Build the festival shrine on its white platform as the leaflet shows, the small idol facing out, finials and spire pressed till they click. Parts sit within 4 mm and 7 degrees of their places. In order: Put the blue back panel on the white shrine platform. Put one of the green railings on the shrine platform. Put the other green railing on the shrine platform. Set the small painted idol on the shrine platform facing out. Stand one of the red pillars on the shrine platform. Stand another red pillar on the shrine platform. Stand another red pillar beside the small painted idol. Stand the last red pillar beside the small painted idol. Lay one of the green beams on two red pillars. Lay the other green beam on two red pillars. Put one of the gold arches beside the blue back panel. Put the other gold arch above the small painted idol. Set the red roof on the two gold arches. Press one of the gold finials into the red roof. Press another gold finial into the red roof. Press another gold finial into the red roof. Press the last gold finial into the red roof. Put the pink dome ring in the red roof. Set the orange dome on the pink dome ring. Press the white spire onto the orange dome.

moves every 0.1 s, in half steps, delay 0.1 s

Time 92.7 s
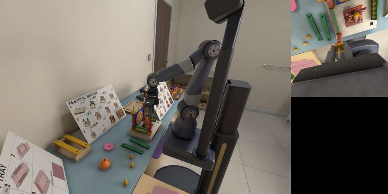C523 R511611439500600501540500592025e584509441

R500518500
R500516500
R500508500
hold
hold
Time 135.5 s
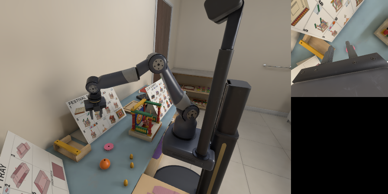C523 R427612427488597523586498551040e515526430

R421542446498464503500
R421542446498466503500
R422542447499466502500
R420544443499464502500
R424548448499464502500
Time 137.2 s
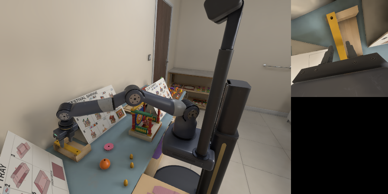C523 R392640403476596511543500590040e486567418

hold
R502516501
R500534500498500499500
R500534500
R500520500
R503510499
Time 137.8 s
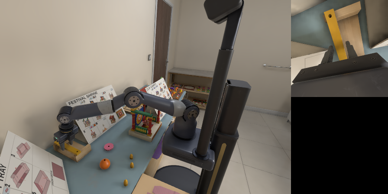C523 R391646403477597511543500590040e485570418

hold
hold
R503496502500500500460
hold
hold
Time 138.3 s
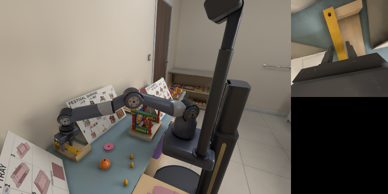C523 R392647403477597511543500590035e485571418

hold
R502496501500498500500
R502480501500494500500
R504460500499488502500
R512444500499478502500
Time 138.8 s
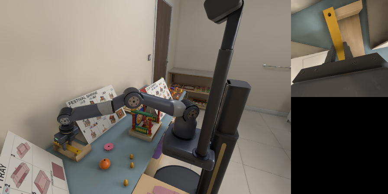C523 R391646403477597510541500591025e485570418

R520434503500470500500
R526430504500466500500
R530432505500464500500
R532432506500464500500
R534432507500464500500
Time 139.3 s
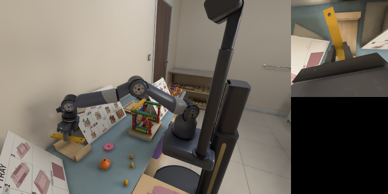C523 R396629403474597503514501599025e492554421

R536434506503466499500
R539434505503466499500
R541436506500464500500
R540442508498466499500
R534454507500474500500
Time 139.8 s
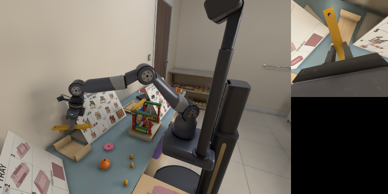C523 R406611404475597495480500598025e502538425

R526466504500482500500
R515480502500490500500
hold
hold
hold
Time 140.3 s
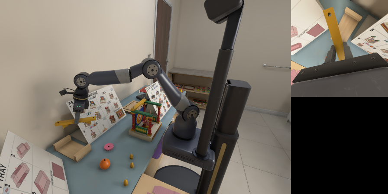C523 R411604405476597491465500594025e507533428

B500496500
B499490500
B499482500
B499474500
B498468500
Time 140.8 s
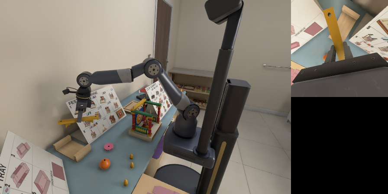C523 R414604410476597491465500594025e509533431

B498462500
B498456500
B497450500
B496445500
B497441500
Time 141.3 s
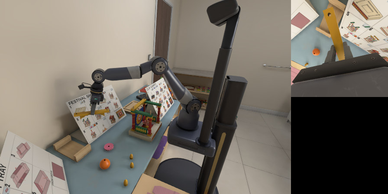C523 R425604432476597491465500594025e520533452

B497436500
B496434500
B496432500
B496429500
B496430500
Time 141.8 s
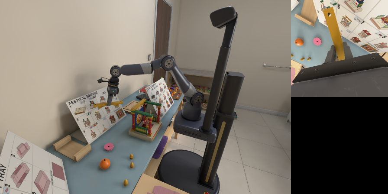C523 R441604464476597491465500594025e536533483

B496431500
B496432500
B496432500
B497435500
B497439501
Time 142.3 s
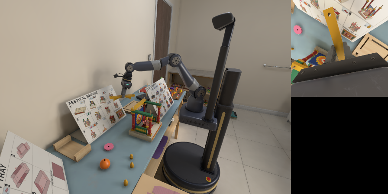C523 R458604498476597491465500594025e553533517

B497442501
B497447500
B497452500
B497457500
B498464500
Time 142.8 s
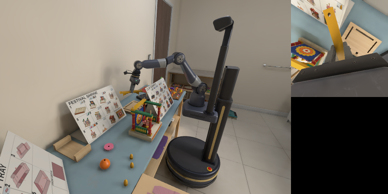C523 R472604525476597491465500594025e567533545

B499471500
B499478500
B499486500
B499493500
hold
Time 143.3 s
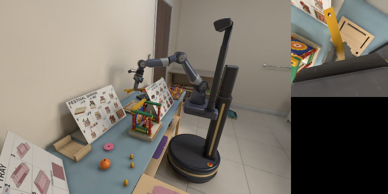C523 R478604536476597491465500594025e574533558

hold
hold
hold
R507474497500494500500
R511450486500488500500
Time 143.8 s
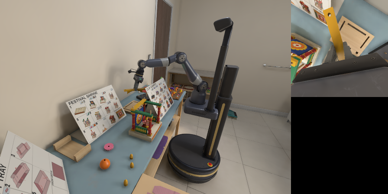C523 R478604536476597491464500593025e574533558

R522436464500484500500
R529432445500480500500
R536430435500478500500
R540434428500476500500
R543448423500476500500
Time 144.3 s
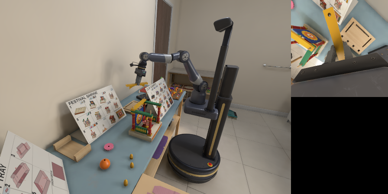C523 R484586523478597487448500586025e578530555

R546462415498476499500
R548482412498474499500
R549498410500474500500
R549510410499476502500
R548518412499478502500
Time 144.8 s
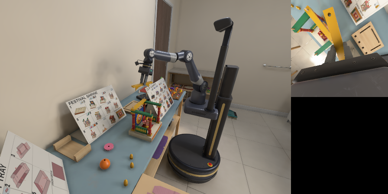C523 R496580498482597482430500571025e583529547

R549522413500478500500
R549524413498478499500
R548522415498478499500
R548522412500478500500
R546524415500478500500
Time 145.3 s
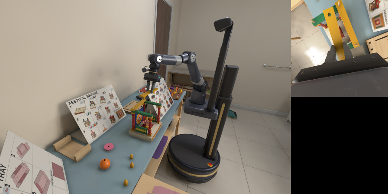C523 R509587474486597479416500555025e586530537

R542526425498478499500
R527536453497484501500
R511542483499488502500
R504528500
hold
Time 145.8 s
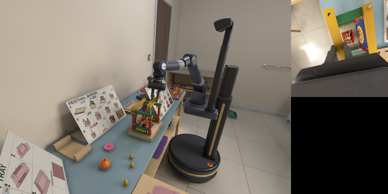C523 R516597460489597477409500540025e587534529

hold
hold
R510504499
R517512496501500498500
R513512498
R506512501
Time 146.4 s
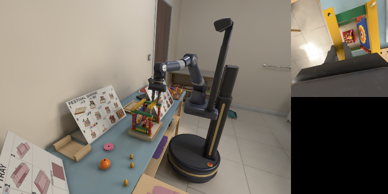C523 R518599459490597477409500541025e588534529

R503512502
R502516501
R502524501
R502530501
R501528503
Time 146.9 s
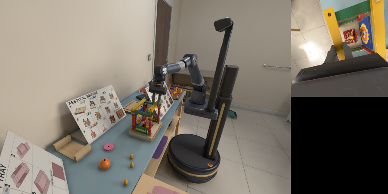C523 R519603459490597477409500540025e588534528

R501520503
R502508501
hold
hold
hold
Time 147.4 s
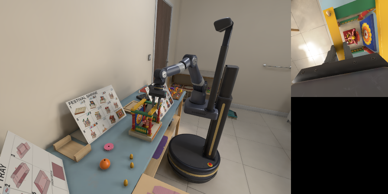C523 R519609459490597477409500540025e587535528

R501498503500502500511
hold
hold
hold
R502486501
R503464502
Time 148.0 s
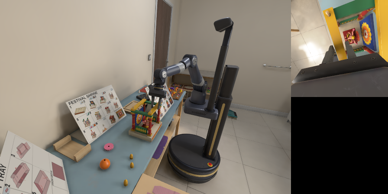C523 R519609459490597477409500541036e587535528

R502448520500498500536
R497446550501500498500
R496452578504500498500
R497458592
R494462600503500499500
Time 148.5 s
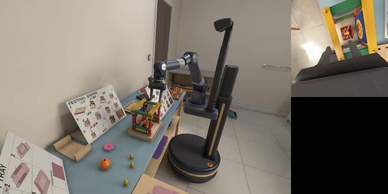C523 R518597469491597478409501541059e590529534

R493464602
R495466598504500498500
R495466598
R494466600504500500500
R495470603506500499500
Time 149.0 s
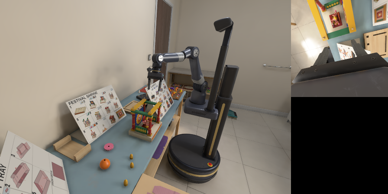C523 R516587496492598480409501541072e595520549

R494476605
R494482605503500499500
R496486606506502499500
R497492604
R496500606504500498500
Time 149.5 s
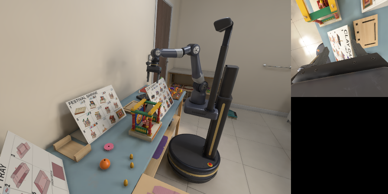C523 R515581524493598483409500541072e600516560

R495506607
R495514603504500500500
R496518606504500500500
R498522602504500498500
R496530601504500498500
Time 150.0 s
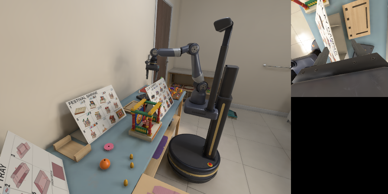C523 R513584553494599486409500541072e601515568

R496536597504500500500
R497538599504500500500
R497538599506502499500
R496540597
R496540597503500499500
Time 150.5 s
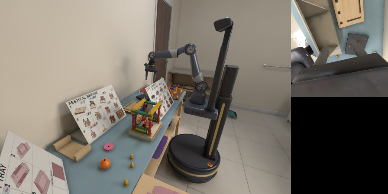C523 R512593580495599489409500541072e597516576

R498540598503500499500
R498540595506500499500
R496540597
R496538597503500499500
R498538598503500499500
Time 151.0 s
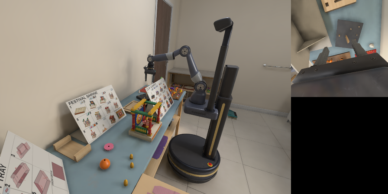C523 R511605607497600491409501541072e590521586

R496538597504500500500
R496540597504500500500
R498540595506502499500
R498540598
R498538595503500499500
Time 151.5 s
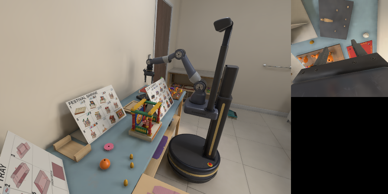C523 R510616634498600494409500542072e582530599

R498538595503500499500
R498540598504500500500
R498540595504500500500
R498540595506500499500
R498538595
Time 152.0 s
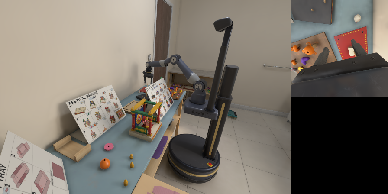C523 R509628661499600496409500542072e575545615

R498542591503500499500
R499550582503500499500
R500554557504500500500
R500552526
R500538504
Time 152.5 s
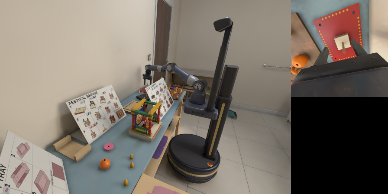C523 R508641683500600499409500541072e571568628

R501518498
hold
hold
hold
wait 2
R499498497
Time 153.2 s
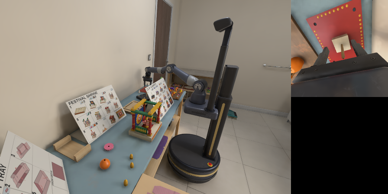C523 R508646684500600500409500541072e570570629

hold
hold
hold
R502510508501500498500
R499522516499498497500
R500528512
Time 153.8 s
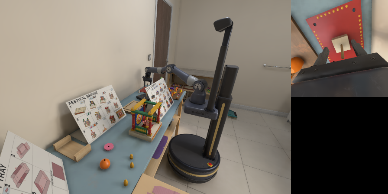C523 R508647684500600500409500541072e570572629

R502526504
R503520499
R501516498
R500508500
hold
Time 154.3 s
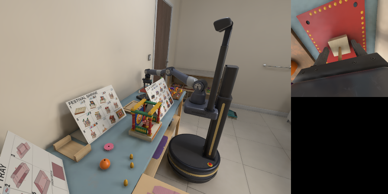C523 R508654686501600499409501541072e569579631

hold
R501498498500500500460
R501498498500500500460
R501500498500500500460
hold
R503498499
R503498499500500500460
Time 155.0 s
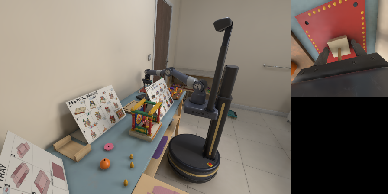C523 R507655686501600499409501541071e569580631

R503498499500500500460
R501498498500500500490
R502494497500500500490
R505478489500500500490
R506456475
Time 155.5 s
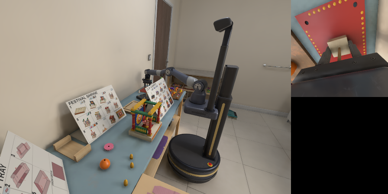C523 R507654686501600499409501541053e569579631

R508436460
R511424448
R514418440
R515418438500500500500
R515420438
